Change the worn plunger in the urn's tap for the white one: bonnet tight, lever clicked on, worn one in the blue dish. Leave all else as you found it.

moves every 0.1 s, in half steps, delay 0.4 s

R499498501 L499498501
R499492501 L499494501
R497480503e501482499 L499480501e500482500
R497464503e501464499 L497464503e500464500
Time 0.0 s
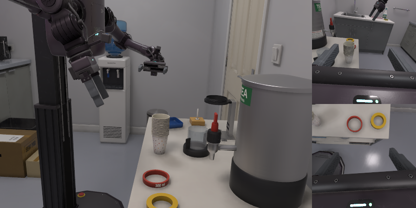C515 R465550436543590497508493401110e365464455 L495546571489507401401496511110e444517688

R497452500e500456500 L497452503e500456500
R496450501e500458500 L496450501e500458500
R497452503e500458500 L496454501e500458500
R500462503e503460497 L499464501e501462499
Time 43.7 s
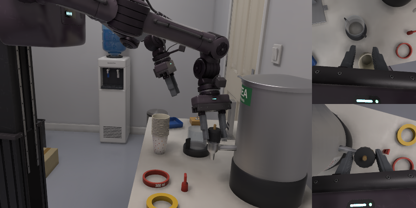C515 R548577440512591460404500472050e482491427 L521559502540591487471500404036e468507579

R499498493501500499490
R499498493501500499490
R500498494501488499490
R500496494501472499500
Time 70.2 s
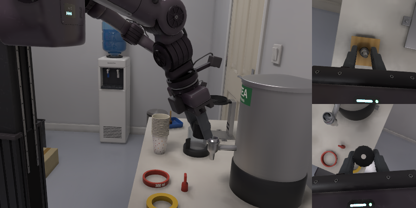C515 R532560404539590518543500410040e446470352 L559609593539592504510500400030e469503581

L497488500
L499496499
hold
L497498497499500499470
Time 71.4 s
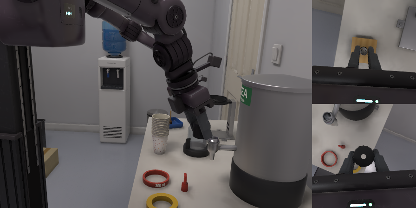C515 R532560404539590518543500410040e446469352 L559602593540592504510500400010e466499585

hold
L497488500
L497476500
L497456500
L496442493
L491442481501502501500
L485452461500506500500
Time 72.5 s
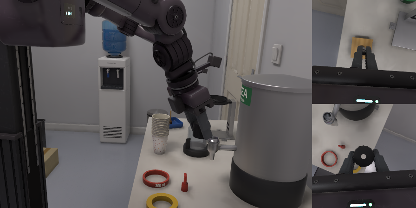C515 R532560404539590518543500410040e446469352 L558590591540592504508500400007e463493590

L467476396500516500500
L467476396500516500500e511498495
L469476394500516500500
L470474396499516501500
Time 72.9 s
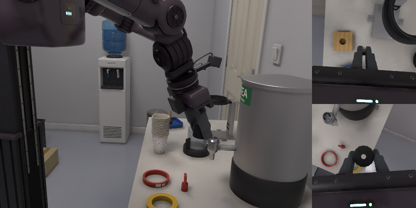C515 R532560404539590518543500410040e446469352 L553583571540592499498500400007e459490594

L472476395499518501500
L476474396500518500500
L477474395500516500500
L480476395500516500500
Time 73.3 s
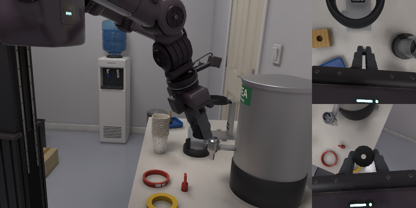C515 R532560404539590518543500410040e446470352 L546578547539592495485500401007e460489594

L484476393500516500500
L489474392500516500500
L494474392500518500500
L496476394500518500500
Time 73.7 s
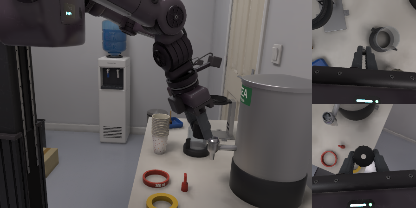C515 R532560404539590518543500410040e446470352 L541574527538592490474500403007e465493589

L499474394500516500500
L501474394500516500500
L501474394500516500500
L503474395500516500500
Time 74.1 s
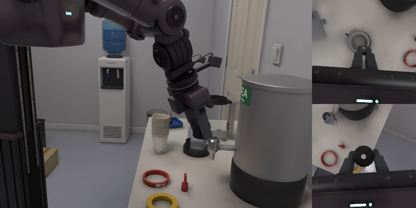C515 R532560403539590518543500410040e446470352 L539568500537592484460500408007e476498578

L503474395499516499500
L501474397499516499500
L501478408500514500500
L501480422499512501500
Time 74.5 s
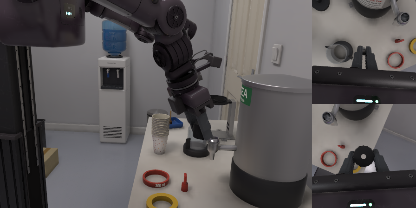C515 R532560403539590518543500410040e446469352 L540562476534592480449501414007e487500561

L500484445497510500500
L499490467499506499500
L497494489
L497496500
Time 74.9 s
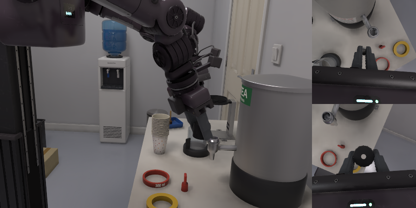C515 R532560403539590518543500410040e446469352 L541557453531592476439500421007e494498542

L497498503
hold
hold
hold
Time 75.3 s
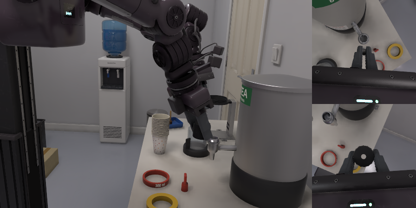C515 R531560403539590518543500410040e446469352 L541556446531592475436500423007e495496534

L498498504
L498498507
hold
hold
hold
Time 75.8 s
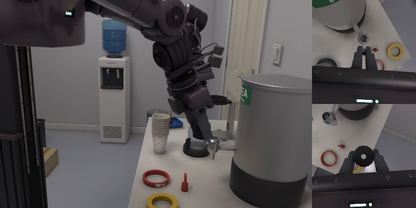C515 R532560403539590519543500410040e446469352 L541556446531592475436500423007e495496534

L509500492500502500500
L520502481
L529504475
L530508477
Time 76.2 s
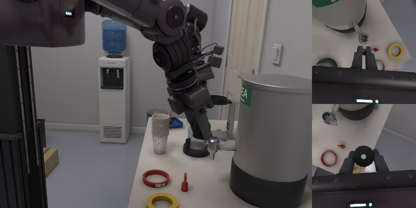C515 R532560403539590518543500410040e446469352 L541556447531592475436500423007e495496535

L517518486
L504526496
L498528504
L497526506
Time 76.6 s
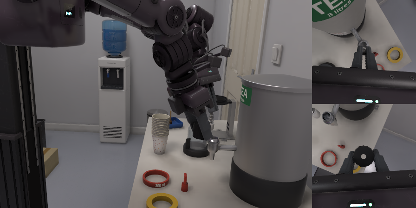C515 R532560403539590518543500410040e446469352 L547557442530592475436500424007e496495530

L498532504
L499536501
L497530503
L497520503
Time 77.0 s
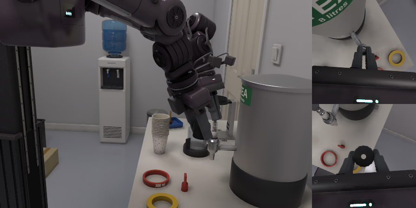C515 R531560403539590518543500410040e446469352 L548563441530592475436500424007e496496527

L497508503
hold
L497502503
hold
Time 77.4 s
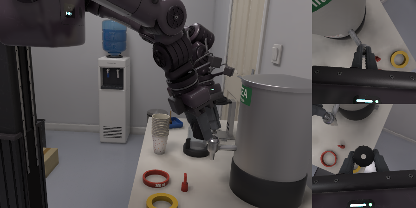C515 R532560403539590519543500410040e446469352 L549570441530592475436500424007e494498526

L499498501500500500500
hold
hold
L497498503
L497498503499500499524
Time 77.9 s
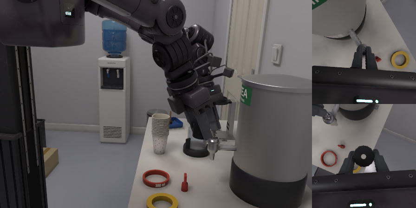C515 R531560403539590518543500410040e446469352 L549570441531592474436500424007e494499526

hold
L497498503500500500500
hold
hold
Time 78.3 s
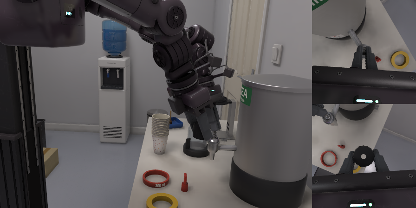C515 R532560403539590519543500410040e446470352 L549570441531592474436500424007e494499526

hold
hold
hold
hold
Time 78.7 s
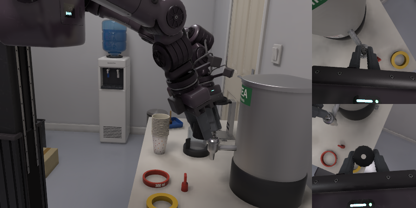C515 R531560403539590518543500410040e446469352 L549570441531592474436500424013e494499526

hold
R503498511500492500500 L493488507
R508498523500480500500 L487474512501500501500
R517498539500466500500 L484458518
R524500552500454500500 L478450526500498500500
R527500560500446500500 L475460546499492499500
R527500563500442500500 L470478564500488500500
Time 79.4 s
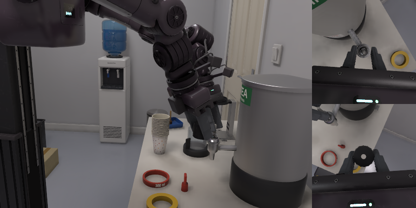C515 R532560403538590519544500410040e446469352 L548570441531592474436500424031e494499527

R527498563499442499500 L464492578500486500500
R527498560499444499500 L462496588499484499500
R523498553500450500500 L459500594500482500500
R517498541500458500500 L459498594500482500500e480488577
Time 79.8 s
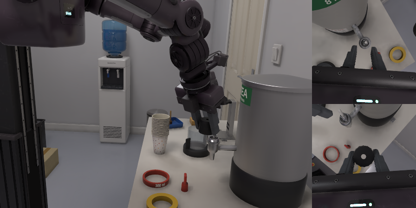C515 R536560412531590529568500427040e455469358 L545561445531592475437500423031e495497534

R511498529501470499500 L461498592500482500500e477480580
R505498517501482499500 L461498592500482500500
R501498507500492500500 L458500589500482500500
R499498501 L461498587500482500500
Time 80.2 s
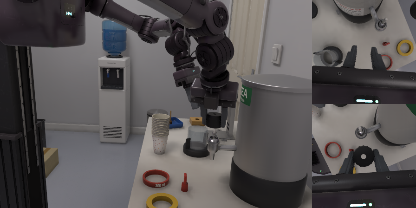C515 R544560427514591540594500467040e469468371 L536560466535591479448500415031e491499552

L465498577500486500500
L471500566500488500500
L480500546500490500500
L488498528500494500500
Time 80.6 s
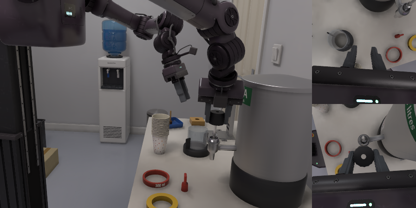C515 R546560431507590542599500483040e473467377 L528559486538591484460500408031e483496570

L494498511
hold
hold
L497498500
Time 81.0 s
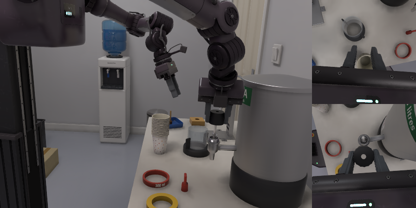C515 R546560431507590542599500483040e473467378 L521559501540591487470500405031e474493581

hold
R494500497
hold
hold
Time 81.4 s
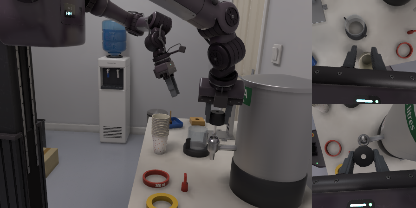C515 R546560431507590542599500483040e474467378 L521559502540591487470500404031e473493583

hold
R500498514
R502500531
R504500545499502499500
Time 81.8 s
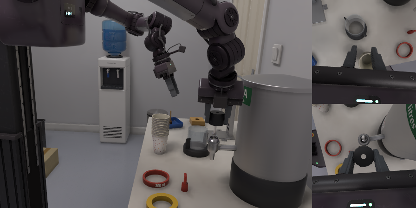C515 R546561431507590542599500483040e473468377 L521559503540591488470500404031e473493583

R506502550
R502510537500502500500
R498518518
R497522506
R497526500
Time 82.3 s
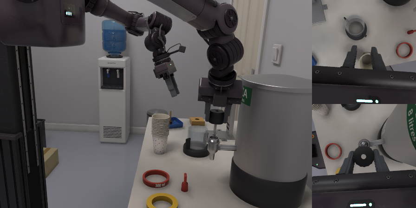C515 R547561437508591542598500482040e475468380 L521559503540591488470500404031e473493583

R496534498
R496540498
R499540499
R497534500
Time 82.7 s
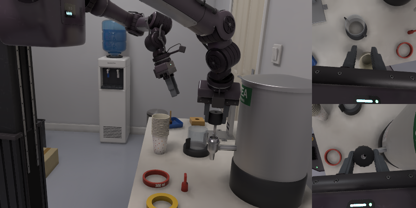C515 R547565443508591542598500481040e477471384 L521559503540591487470500404031e473493583

R496524498
R499514499
R496506501
hold
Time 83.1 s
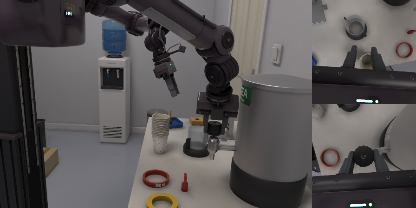C515 R548573442508591542598500481040e478476387 L521559503540591488470500404031e473493583

hold
R499502501500534500500
R500502503500572500500
R501502501500594500500e480522467
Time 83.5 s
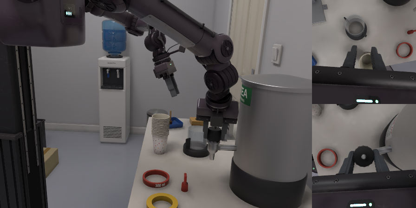C515 R548577442508591542598500481040e478478388 L521559503540591487470500404031e473493583

R501502499500606500500
R501502499500610500500
R503502497500610500500
R502500496500612500500
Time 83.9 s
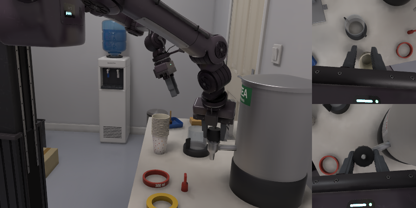C515 R548577442519591538590500456040e475480382 L521559503540591487470500404031e473493583

R502500496500612500500
R500500494500612500500
R500500494500610500500
R499500493500600500500
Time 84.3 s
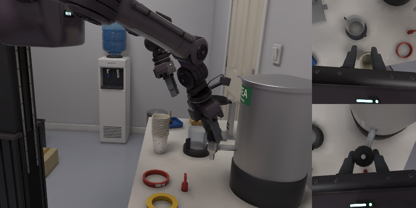C515 R548577442539590516539500408040e473486381 L521559503540591488471500404031e473493583

R497500494500592500500e518498615
R497500494500580500500
R497500494500560500500
R497498494500548500500
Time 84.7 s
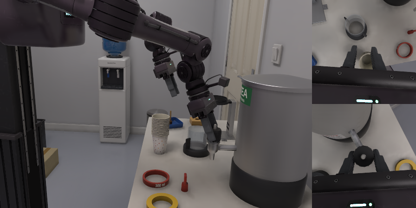C515 R548577441536591477447500415040e479494400 L521559503540591488470500404031e473493583

R499498496501544499500
R496498496500532500500e491488572
R496500496500514500510
hold
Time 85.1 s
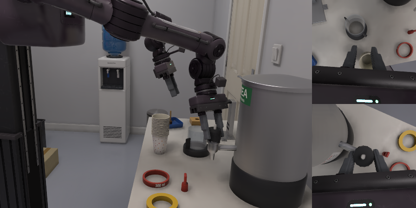C515 R548577441519590462411500455040e481493422 L521559503540591487470500404031e473493583

hold
hold
hold
R494496497
